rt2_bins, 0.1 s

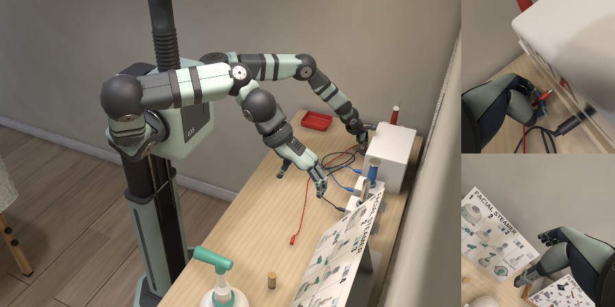R 530 -188 451, 0 0 -100, 100 0 0, 81, tips 13 -10 103, 18 89 104, 3 90 105, -11 90 102. L 537 571 30, 32 -15 -93, 1 -99 16, 1, tips 14 -29 90, 16 -47 92, 5 -38 53, -9 -36 47. Base. Camera 752 -859 1073, -40 68 -61, 88 48 -4

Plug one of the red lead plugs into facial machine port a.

0 128 128 128 128 128 128 0 128 128 128 128 128 128 128 128 128 128 128 128 130 128 129 128 128 128 255 128 128 128 128 128 128 128 128 128 128 128 128 128 128 128
